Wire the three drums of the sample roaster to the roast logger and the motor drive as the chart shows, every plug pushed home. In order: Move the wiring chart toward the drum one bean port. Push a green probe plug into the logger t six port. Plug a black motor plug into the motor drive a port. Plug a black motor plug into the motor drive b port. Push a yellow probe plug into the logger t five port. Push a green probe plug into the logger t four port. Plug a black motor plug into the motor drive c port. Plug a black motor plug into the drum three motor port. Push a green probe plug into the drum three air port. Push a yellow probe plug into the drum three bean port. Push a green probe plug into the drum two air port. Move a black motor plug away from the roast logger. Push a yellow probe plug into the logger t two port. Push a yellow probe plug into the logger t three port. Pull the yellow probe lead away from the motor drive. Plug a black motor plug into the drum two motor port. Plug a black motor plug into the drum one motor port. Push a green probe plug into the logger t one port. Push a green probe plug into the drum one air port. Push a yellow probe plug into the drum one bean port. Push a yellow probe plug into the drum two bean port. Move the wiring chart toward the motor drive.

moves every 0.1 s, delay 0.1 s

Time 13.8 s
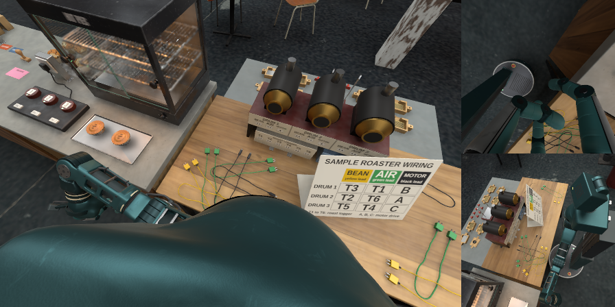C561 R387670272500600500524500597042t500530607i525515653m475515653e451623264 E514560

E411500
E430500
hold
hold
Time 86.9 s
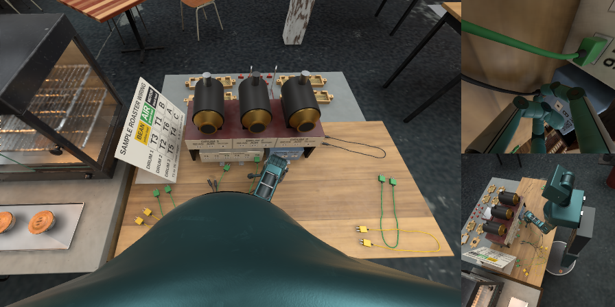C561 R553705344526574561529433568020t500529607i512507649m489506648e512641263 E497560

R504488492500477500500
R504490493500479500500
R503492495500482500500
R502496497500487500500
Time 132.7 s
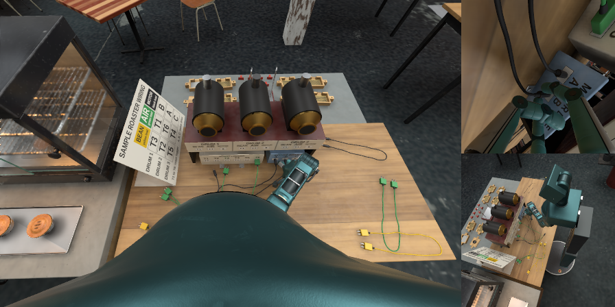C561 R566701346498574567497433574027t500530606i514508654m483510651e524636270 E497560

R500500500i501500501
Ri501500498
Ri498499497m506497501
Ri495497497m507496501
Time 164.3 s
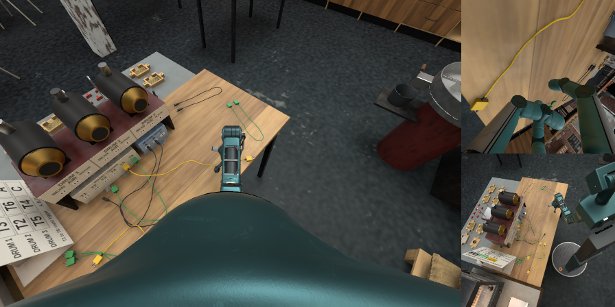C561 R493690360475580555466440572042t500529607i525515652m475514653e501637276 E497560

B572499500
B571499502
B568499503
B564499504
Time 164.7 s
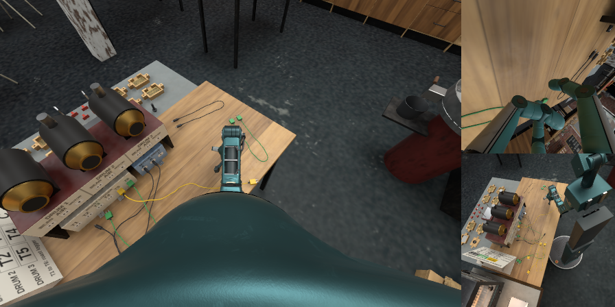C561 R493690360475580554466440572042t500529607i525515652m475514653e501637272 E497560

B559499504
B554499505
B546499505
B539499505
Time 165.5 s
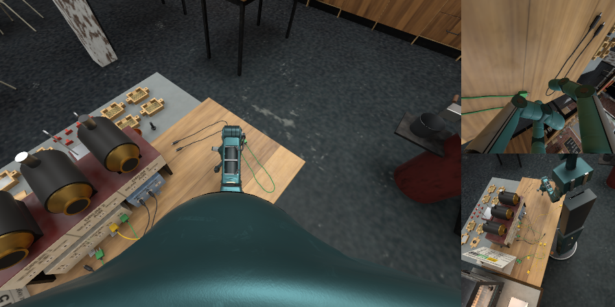C561 R493690360475580554466440573042t500529607i525515652m475514653e501637275 E497560

hold
hold
hold
hold
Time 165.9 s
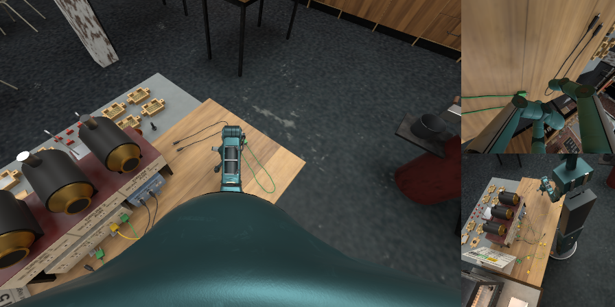C561 R493690360475580555466440572042t500529607i525515652m475514653e501637276 E497560

hold
E504500
E523500
E553500
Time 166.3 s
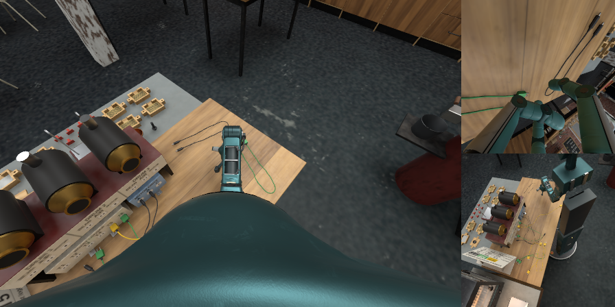C561 R499690360477580556470440574042t500529607i525515652m475514653e503637275 E500560

E587500
E617500
E638500
E647500
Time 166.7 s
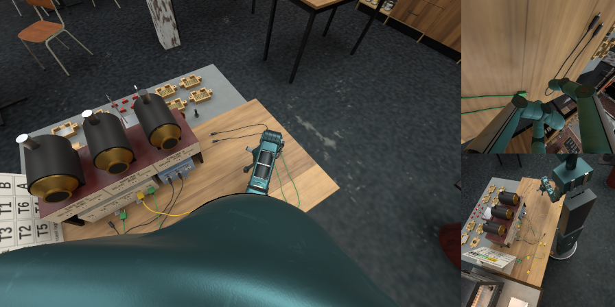C561 R560690346506580560507440580042t500529607i525515652m475514653e524637269 E527560

E642500
E625500
E596500
E560500
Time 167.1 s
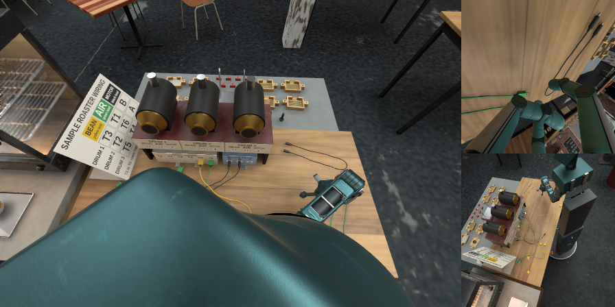C561 R610690302534580549545440566041t500529607i525515652m475514653e541637253 E557560

hold
hold
hold
hold
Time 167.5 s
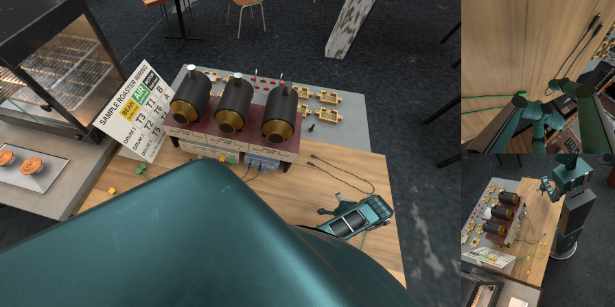C561 R614690295538580547550440562042t500529607i525515652m475514653e542637250 E561560

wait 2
R506502497
R513505494500499500500
R522507491500498500500
R527509489500498500500
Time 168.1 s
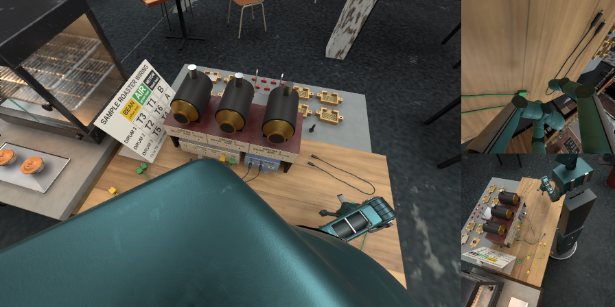C561 R619692292537580548549440563042t500529607i525515652m475514653e546636250 E561560

R530510488501498500500
R529510488501498499500
R524508490500498499500
R518506492
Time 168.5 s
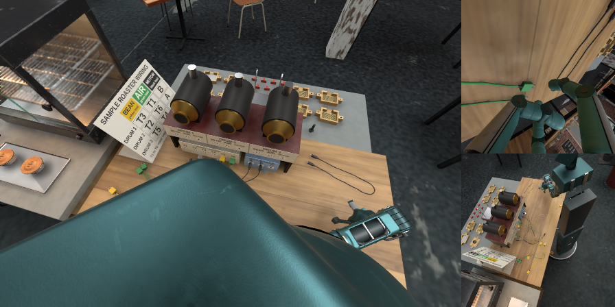C561 R630695288536579550547439564042t500529607i525515652m475514653e556630250 E561560

R513504495500499500500
R509502496
R505501498
R502501499
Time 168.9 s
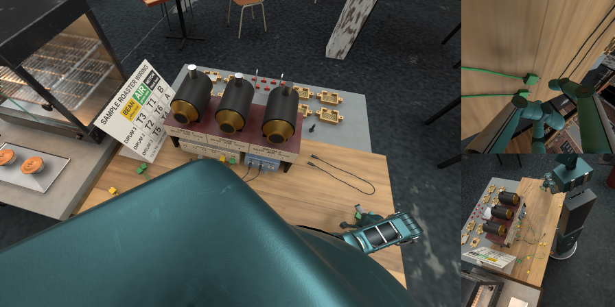C561 R635697286535579550546439564042t500529607i525515652m475514653e561627250 E561560

hold
R501500500
hold
hold
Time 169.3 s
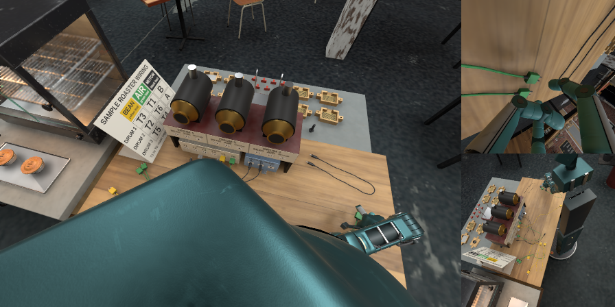C561 R636697286535579550546439564041t500529607i525515652m475514653e562627250 E561560

hold
R499504500
R499509500
R499514500
R500517500
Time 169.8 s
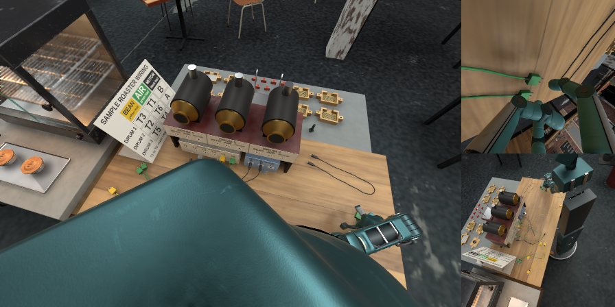C561 R635701286535579550546439564042t500529607i525515652m475514653e562626250 E561560

R499518500
R500516500
R500512500
R499508499
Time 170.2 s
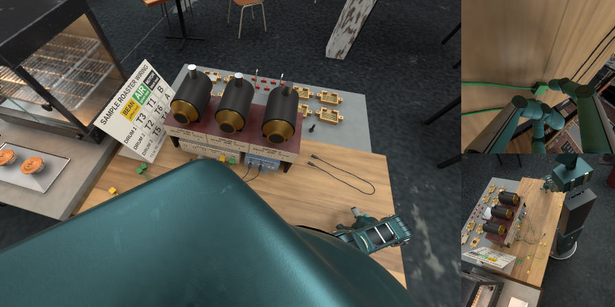C561 R635707286535579550546439564042t500529607i525515652m475514653e566623251 E561560

R500505500
hold
R500501500
hold
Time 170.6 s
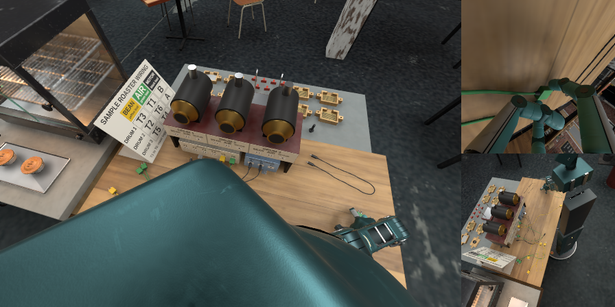C561 R635709286535579550546439564041t500529607i525515652m475514653e567622252 E561560

Rm499500500
hold
hold
Ri492496502m508496502
Ri485491494m516490493
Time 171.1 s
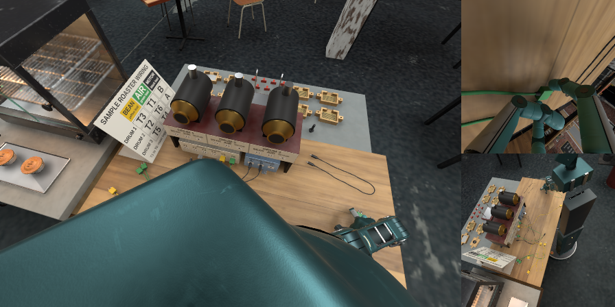C561 R635709286535579550546439564040t500529607i524514653m476514653e567622252 E561560

Ri483490493m517490493
Ri484491491m517490491
Ri484491491m516491491
hold
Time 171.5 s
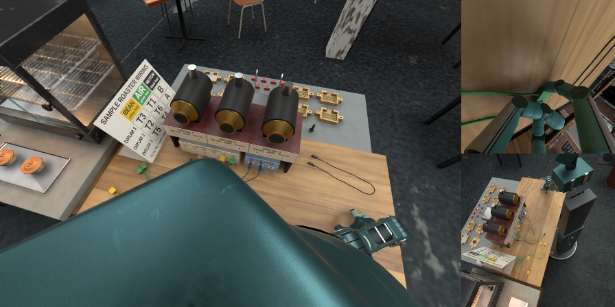C561 R635709286535579550546439564031t500529607i518510651m482510652e567622252 E561560

hold
hold
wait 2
R500498500
R500494500
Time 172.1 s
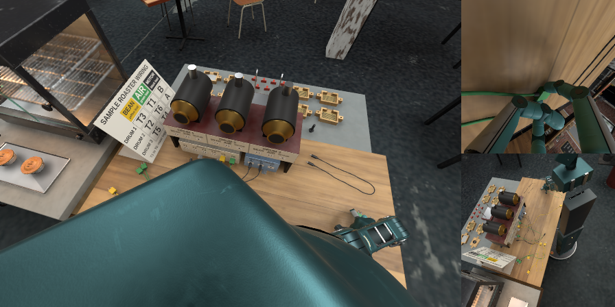C561 R635709286535579550546439564030t500529607i518510651m482510651e566622252 E561560

R500489500
R499486501
R495483502500499500500
R488483504
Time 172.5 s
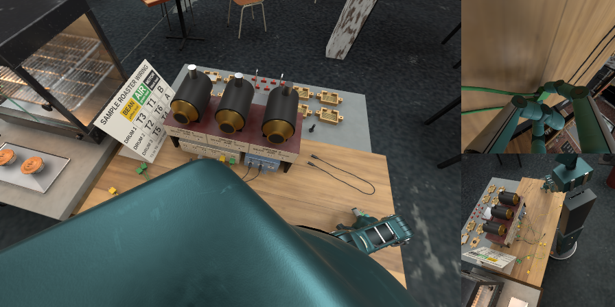C561 R634702286535579550546439565031t500529607i518510651m482510651e562626251 E561560

R480485506500498500500
R473487508
R466489510500498500500
R460491513501497500500
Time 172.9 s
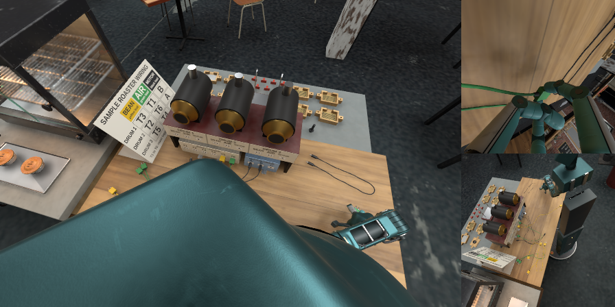C561 R622697290534579551544439566031t500529607i518510651m482510651e550634249 E561560

R452493515501497500500
R446494517501496500500
R442496518500496500500
R441497519500496500500
